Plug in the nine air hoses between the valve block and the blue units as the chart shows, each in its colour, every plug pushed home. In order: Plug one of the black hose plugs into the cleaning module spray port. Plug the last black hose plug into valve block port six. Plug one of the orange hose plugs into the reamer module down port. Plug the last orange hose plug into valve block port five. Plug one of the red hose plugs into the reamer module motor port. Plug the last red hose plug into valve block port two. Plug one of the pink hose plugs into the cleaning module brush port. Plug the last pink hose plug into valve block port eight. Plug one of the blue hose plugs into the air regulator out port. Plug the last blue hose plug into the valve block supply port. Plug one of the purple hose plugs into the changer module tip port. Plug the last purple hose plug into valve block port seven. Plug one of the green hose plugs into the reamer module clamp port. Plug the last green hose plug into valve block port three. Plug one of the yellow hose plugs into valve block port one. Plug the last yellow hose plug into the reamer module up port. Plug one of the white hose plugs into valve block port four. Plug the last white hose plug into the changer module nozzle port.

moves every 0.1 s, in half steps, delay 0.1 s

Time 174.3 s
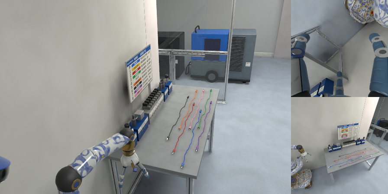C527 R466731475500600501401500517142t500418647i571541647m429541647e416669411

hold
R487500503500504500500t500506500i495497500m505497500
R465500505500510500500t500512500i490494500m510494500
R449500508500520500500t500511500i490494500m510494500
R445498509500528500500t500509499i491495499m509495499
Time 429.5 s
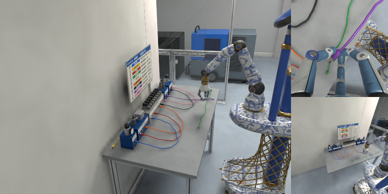C527 R607749705500600500584500446007t500483647i508507645m498507642e664632686

B545502500
B542502500
B539501501
B537500501
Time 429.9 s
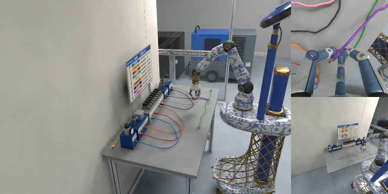C527 R590749711500600500584500446007t500483647i508507645m498507642e647632692

B533501500
B528501500
B523501500
B518500500
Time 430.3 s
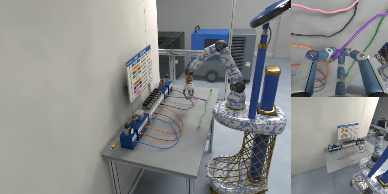C527 R578749716500600500584500446007t500483647i508507645m498507642e635632696

B513500500
B507500500
hold
hold
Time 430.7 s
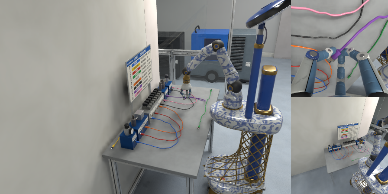C527 R575749717500600500584500446007t500483647i508507645m498507642e632632698

hold
hold
R485504507500516500500
R469510512498532501500
R460514517498538501500
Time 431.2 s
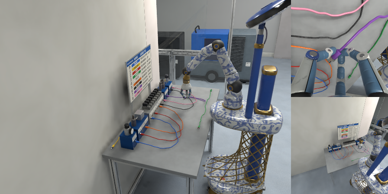C527 R573749718500600500580500439007t500483647i508507645m498507642e629633699

R461514516500538503500
R461514516500538503500
R461512516500538503500
R461512516500538503500
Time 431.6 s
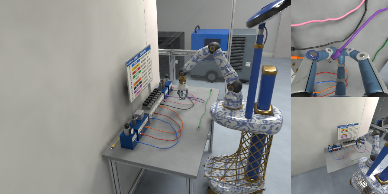C527 R564752721498600499560500420007t500483647i508507645m498507642e623638701

R464514516500538503500
R461514516500540503500
R461514516501540502500
R463516515501538502500
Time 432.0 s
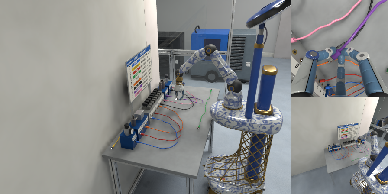C527 R556755725496600499534500406007t500483647i508507645m498507642e617643702

R463516515500538503500
R464516516501538504500
R464518516503538503500
R465518513501538502500
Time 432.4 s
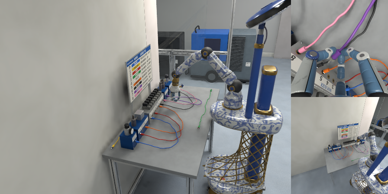C527 R548759728494600500507501400007t500483647i508507645m498507642e610648703

R465520513501538502500
R466522515501538504500
R467524514503536503500
R469526515501524502500
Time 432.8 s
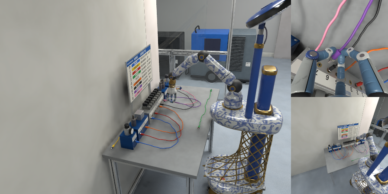C527 R541763731493600502479501402007t500483647i508507645m498507642e603654702

R469528512
R481518508
R493506504
hold
